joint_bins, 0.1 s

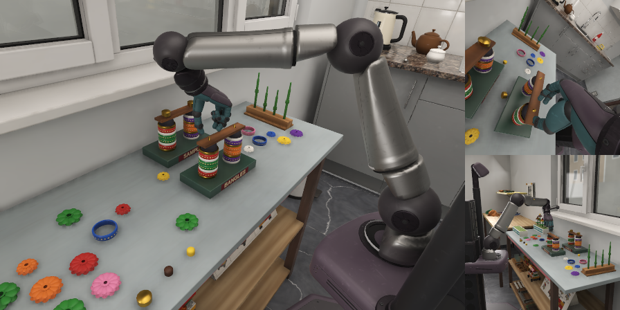R joints -23 34 32 67 -44 108 132, 486 245 179, 1 0 -100, 13 -99 0, 35, tips 15 22 124, 24 72 126, 6 72 125, -10 40 66, -21 39 59. Torso joints 467. Base. Camera -120 596 536, 69 -49 -53, -54 -84 8

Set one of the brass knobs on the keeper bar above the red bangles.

128 128 128 128 128 128 128 94 128 128 128 128 128 128 128 128 128 128 128 128 128 128 128 128 128 128 128
